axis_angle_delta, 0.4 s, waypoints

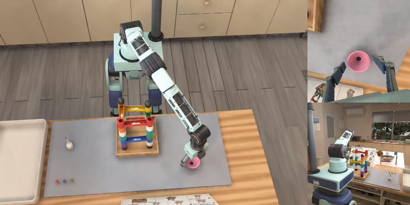R 614 272 62, 0 0 -100, -49 87 0, 98. Base. Camera 1231 16 1541, -55 5 -83, 7 100 1

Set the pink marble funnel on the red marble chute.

position: 0.0 0.0 -0.3; rotation: 0.43 -0.90 0.04 0.3
base: 0.0 0.0 0.0
